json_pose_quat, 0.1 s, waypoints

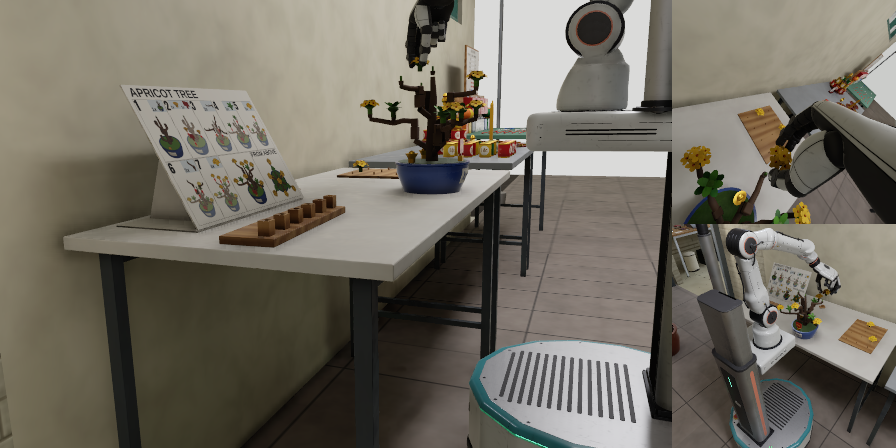R 496 -111 1084, 6 4 -100, 51 -86 -1, 44, tips 21 33 177, 34 97 178, 9 99 178, -14 61 79, -32 59 72. Base. Camera 70 1471 945, 39 -90 -19, -92 -39 -2
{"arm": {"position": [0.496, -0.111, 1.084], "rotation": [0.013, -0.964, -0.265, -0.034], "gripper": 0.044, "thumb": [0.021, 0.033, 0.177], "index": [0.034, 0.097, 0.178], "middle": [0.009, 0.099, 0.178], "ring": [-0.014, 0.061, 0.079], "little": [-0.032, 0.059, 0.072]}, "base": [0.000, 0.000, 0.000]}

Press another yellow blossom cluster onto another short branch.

{"arm": {"position": [0.488, -0.103, 1.087], "rotation": [0.025, -0.966, -0.257, -0.025], "gripper": 0.029, "thumb": [0.024, 0.061, 0.170], "index": [0.032, 0.084, 0.175], "middle": [0.008, 0.085, 0.173], "ring": [-0.015, 0.061, 0.079], "little": [-0.031, 0.059, 0.072]}}
